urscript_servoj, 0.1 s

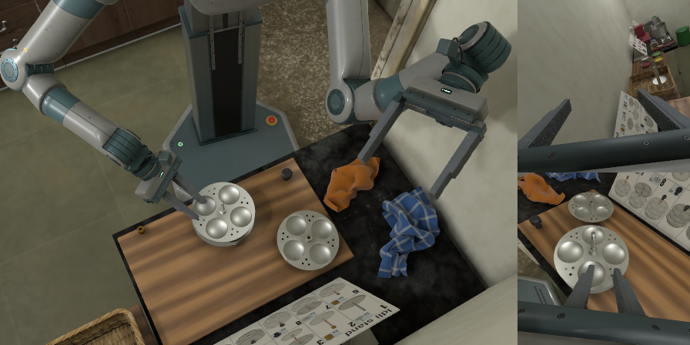R joints -7 47 -19 123 -129 53 -15, 472 -238 109, 45 50 -74, 74 -67 0, 36. L joints 56 -13 19 111 42 -113 127, 706 77 600, 56 -77 -29, -81 -43 -40, 128. Torso joints 884. Camera 973 -290 1355, -40 17 -90, 31 95 4
servoj([-0.1153, 0.8272, -0.3310, 2.1481, -2.2479, 0.9213, -0.2665]) # right
rq_move(183) # right
servoj([0.9708, -0.2218, 0.3321, 1.9311, 0.7261, -1.9781, 2.2135]) # left
rq_move(0) # left
set_torso([0.884])

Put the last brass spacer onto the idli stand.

servoj([-0.2584, 0.9158, -0.2094, 2.1342, -2.2088, 0.8197, -0.2459]) # right
rq_move(187) # right
servoj([0.9710, -0.2209, 0.3325, 1.9298, 0.7258, -1.9776, 2.2129]) # left
